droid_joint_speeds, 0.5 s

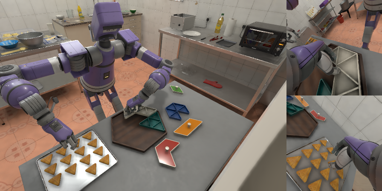R joints 101 97 -76 110 97 -52 -9, 435 -423 1007, 0 0 -100, 94 33 0, 34, tips 15 22 125, 23 71 125, 6 71 125, -10 40 66. L joints 94 28 -76 101 100 -73 -52, 397 -31 925, 0 0 -100, 49 87 0, 31, tips 15 -18 125, 23 -61 126, 6 -66 125, -10 -43 55. Torso joints 434. Base. Camera 949 -449 1602, -58 53 -62, 66 75 2

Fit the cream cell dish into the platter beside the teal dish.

[0.00, 0.00, 0.00, 0.00, 0.00, 0.01, 0.00, 0.65, 0.000, 0.000, 0.000, 0.000, 0.000, 0.000, 0.000, 0.000, 0.000, 0.000, 0.000, 0.000, -0.02, 0.00, -0.06, -0.02, -0.01, 0.06, -0.04, 0.83, 0.000, 0.000, 0.000, 0.000, 0.000, 0.000, 0.000, 0.000, 0.000, 0.000, 0.000, 0.000, 0.002, 0.000, 0.000, 0.000]
